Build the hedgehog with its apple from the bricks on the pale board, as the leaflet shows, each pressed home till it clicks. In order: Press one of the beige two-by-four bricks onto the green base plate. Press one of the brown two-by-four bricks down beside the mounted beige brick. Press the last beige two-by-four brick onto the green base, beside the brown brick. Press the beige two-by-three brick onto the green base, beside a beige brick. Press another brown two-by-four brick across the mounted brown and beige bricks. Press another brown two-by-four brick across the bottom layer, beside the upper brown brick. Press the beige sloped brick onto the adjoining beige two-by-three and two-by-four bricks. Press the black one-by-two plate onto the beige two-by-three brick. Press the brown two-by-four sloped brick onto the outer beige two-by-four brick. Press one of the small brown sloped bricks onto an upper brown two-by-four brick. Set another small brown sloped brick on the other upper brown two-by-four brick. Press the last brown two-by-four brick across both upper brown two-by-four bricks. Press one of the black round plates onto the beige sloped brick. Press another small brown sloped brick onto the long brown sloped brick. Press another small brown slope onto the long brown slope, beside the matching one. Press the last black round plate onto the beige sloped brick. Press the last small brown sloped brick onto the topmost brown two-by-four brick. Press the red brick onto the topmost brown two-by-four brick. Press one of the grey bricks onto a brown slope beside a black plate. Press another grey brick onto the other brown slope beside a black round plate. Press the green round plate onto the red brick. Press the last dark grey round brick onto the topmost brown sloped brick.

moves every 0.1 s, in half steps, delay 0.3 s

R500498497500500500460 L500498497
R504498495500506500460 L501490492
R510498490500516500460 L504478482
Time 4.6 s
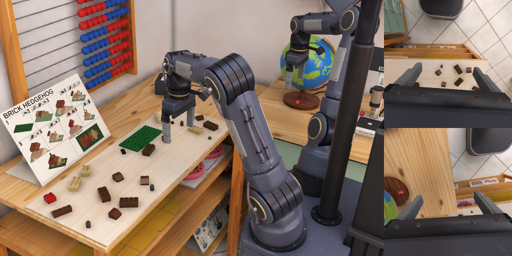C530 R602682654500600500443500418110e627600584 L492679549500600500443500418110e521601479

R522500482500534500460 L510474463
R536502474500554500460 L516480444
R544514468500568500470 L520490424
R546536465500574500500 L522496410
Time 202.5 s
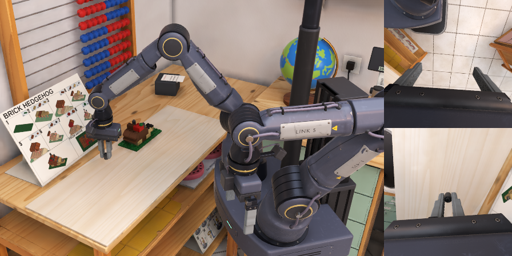C530 R427722584500600500402500521014e487615578 L529674450500600500526500403110e607608454

R518498624500514500500
R518498624501514501500
R518498621501514501500
R518498621500514500500
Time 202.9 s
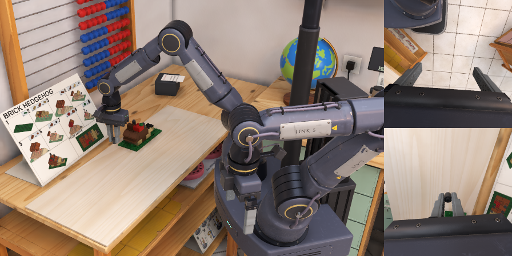C530 R430723611500600500405500532014e488615589 L529674450500600500526500403110e607608454

R518498621500514500500
R517498614501512501500
R513498595501510501500
R512500574501508499500
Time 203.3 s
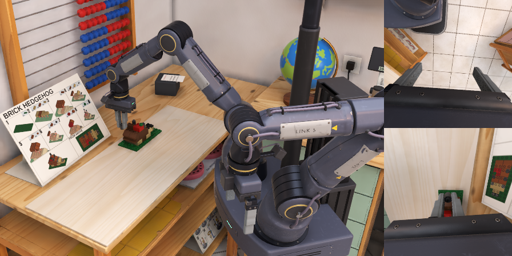C530 R434723638500600500409500541014e487619600 L529674450500600500526500403110e607608454

R509504547501506499500
R506510524
R504516507
R501512499
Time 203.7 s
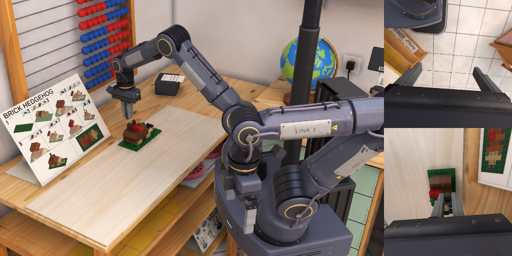C530 R436723657500600500412500548014e486625609 L529674451500600500526500403110e607608454

hold
R501498499
hold
hold
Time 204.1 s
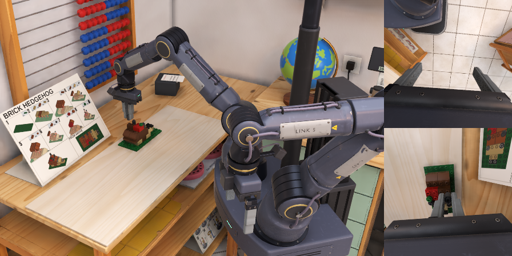C530 R436726659500600500413500548014e485628611 L529674451500600500526500403110e607608454

hold
hold
R503496497
hold
R501498499
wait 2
R503506500499500501500
R503516500
R501516499
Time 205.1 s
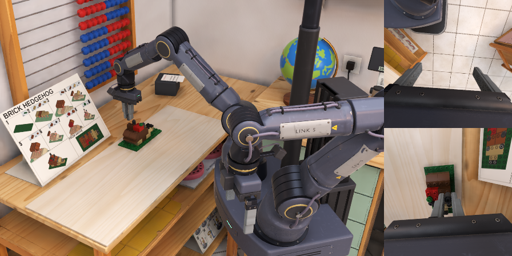C530 R436726658500600500413500548014e485627610 L529674451500600500526500403110e607608454

R501512499
R503508500
R503506500
R501506499
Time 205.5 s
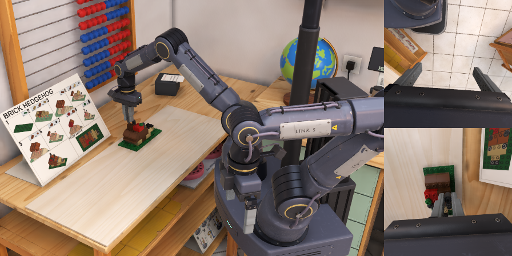C530 R436729658500600500413500548014e484629611 L529674451500600500526500403110e607608454

R501506499
R501512499
R501518499
hold
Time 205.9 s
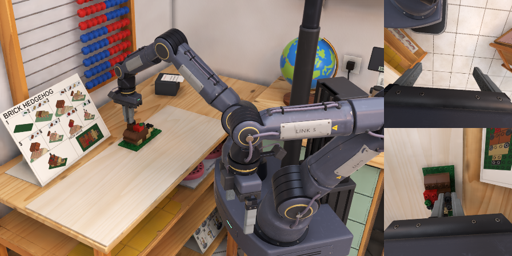C530 R437730658500600500413500548014e483629612 L529674450500600500526500403110e607608454

hold
hold
R501508499
R501498499
R501496499
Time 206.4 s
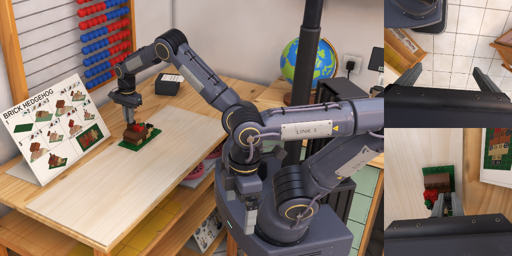C530 R437730658500600500413500548014e483630612 L529674450500600500526500403110e607608454

R503496497
R504498499
R503500500
hold
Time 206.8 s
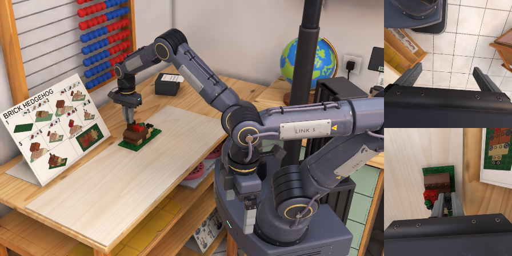C530 R436730658500600500413500548014e483629611 L529674451500600500526500403110e607608454

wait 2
R500498500
hold
R500498497
hold
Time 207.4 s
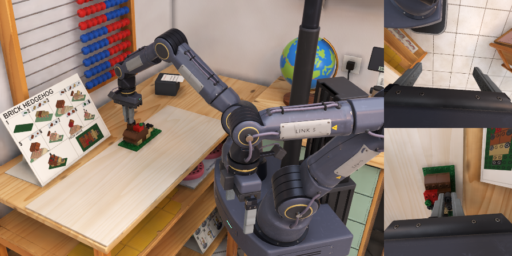C530 R437730658500600500413500548014e483629611 L529674450500600500526500403110e607608454

R503498497
R504498499
R506498500
hold
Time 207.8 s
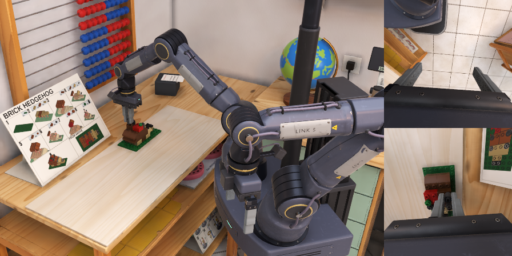C530 R436730658500600500413500548014e483629611 L529674451500600500526500403110e607608454

R503500500
R500504500
R500508500
R500514500
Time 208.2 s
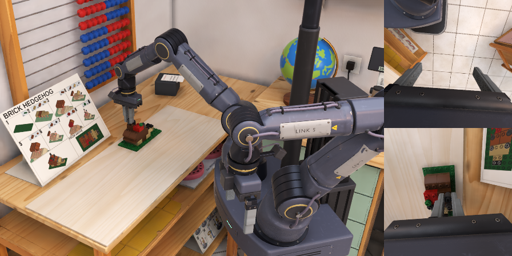C530 R437730658500600500413500548014e484629611 L529674450500600500526500403110e607608454

R501516499
R501516499
hold
hold
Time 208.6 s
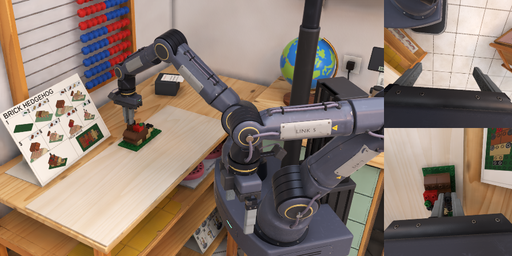C530 R437731658500600500413500548014e483630612 L529674450500600500526500403110e607608454

R501506499
R501500499500500500510
R501498499
hold
hold
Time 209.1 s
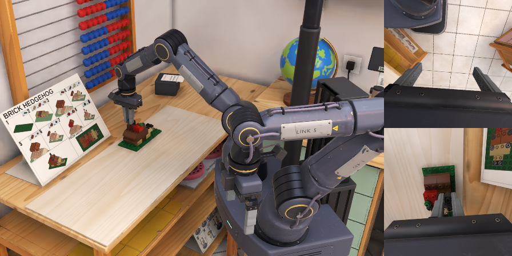C530 R437731658500600500413500548014e483630612 L529674450500600500526500403110e607608454

hold
hold
hold
hold
R501496501
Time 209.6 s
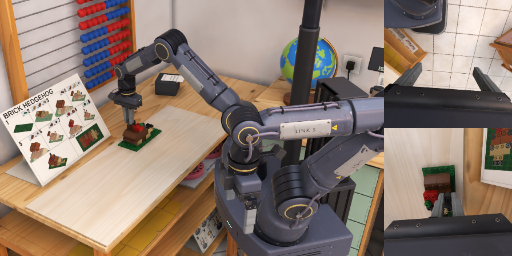C530 R437731658500600500413500548014e483630611 L529674451500600500526500403110e607608454

R501484501
R504468499
R507444493
R516424488500500500540
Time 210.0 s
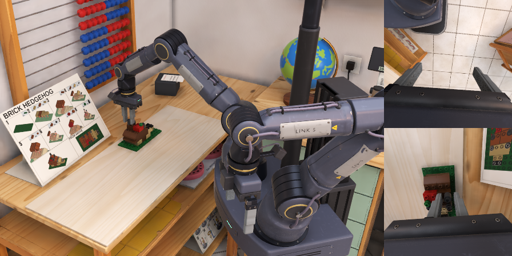C530 R436730658500600500413500548024e483630612 L529674451500600500526500403110e607608454

R532414475500500500540
R546418467500500500540
R542438469500500500539
R530462477
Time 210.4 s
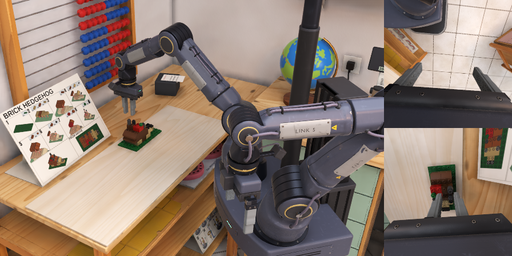C530 R439717657500600500413500548024e488623609 L529674451500600500526500403110e607608454

R516482488
R507494496
hold
hold
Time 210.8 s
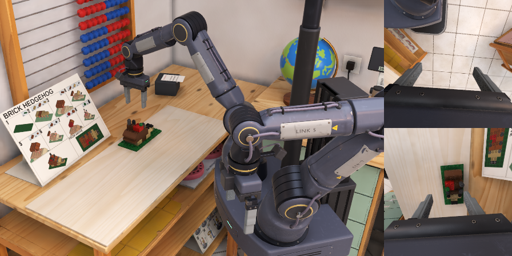C530 R446706651499600500413499548066e499612605 L529674450500600500526500403110e607608454

hold
hold
hold
hold
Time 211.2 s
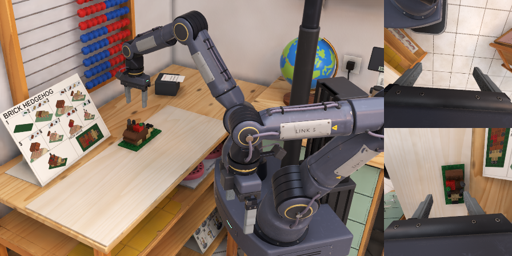C530 R446706651500600500413500548066e499612604 L529674450500600500526500403110e607608454

hold
hold
hold
hold
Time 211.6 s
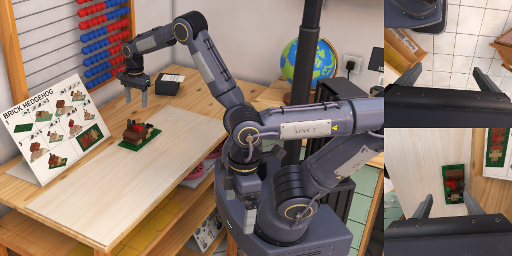C530 R446706651500600500413500548066e499612605 L529674450500600500526500403110e607608454

hold
hold
hold
hold
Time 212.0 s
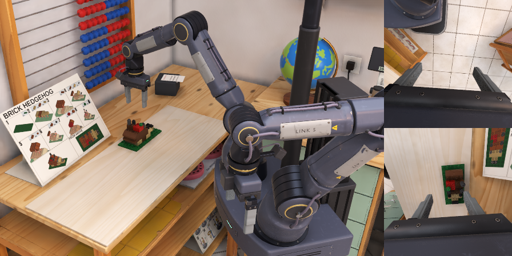C530 R446706651500600500412500548066e499612605 L529674450500600500526500403110e607608454

done
